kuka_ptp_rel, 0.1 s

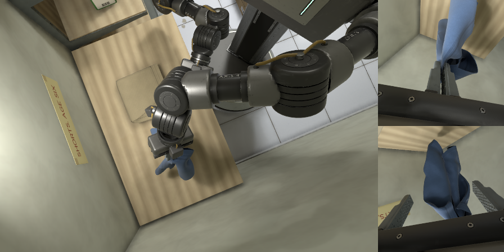R joints 15 18 -80 131 82 -44 -22, 451 -83 244, 91 23 -34, -24 97 0, 110. L joints 117 -18 -126 63 -67 17 -132, 650 -18 411, 41 17 -90, -79 56 -26, 4. Torso joints 891. Base. Camera 597 12 1226, -6 -4 -100, -54 84 0

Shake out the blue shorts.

L: GRIP(0.0)
